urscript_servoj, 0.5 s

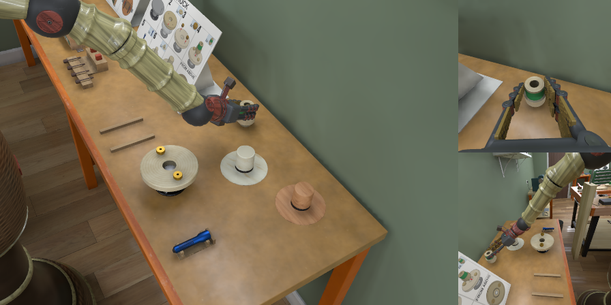R joints 20 37 63 41 108 36 44, 858 -126 917, 79 32 -52, 37 -93 0, 46. Torso joints 333. Camera 208 -961 1790, 41 57 -71, 84 -54 5
servoj([0.3410, 0.6519, 1.0984, 0.7144, 1.8776, 0.6359, 0.7648])
rq_move(166)
set_torso([0.333])

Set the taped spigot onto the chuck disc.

servoj([0.3398, 0.6560, 1.1003, 0.7078, 1.8828, 0.6338, 0.7559])
rq_move(186)
